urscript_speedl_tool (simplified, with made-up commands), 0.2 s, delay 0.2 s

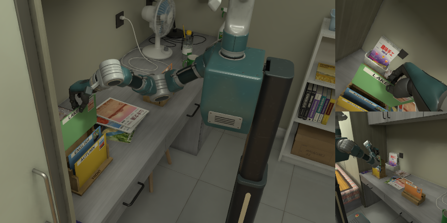R -280 731 1016, -15 99 6, -90 -16 40, 0, tips 15 40 125, 24 54 126, 6 54 124, -10 42 57, -22 41 52. Base. Camera 1808, 3 58 81, 100 -6 0

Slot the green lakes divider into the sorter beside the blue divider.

speedl(in_tool([-0.006, 0.000, 0.077, 0.00, 0.02, -0.04]), a=5)
rq_move(255)
set_thumb([0.000, 0.000, 0.000])
set_index([0.000, 0.000, 0.000])
set_middle([0.000, 0.000, 0.000])
set_ring([0.000, 0.000, 0.000])
set_little([0.000, 0.000, 0.000])
set_base([0.000, 0.000, 0.00])
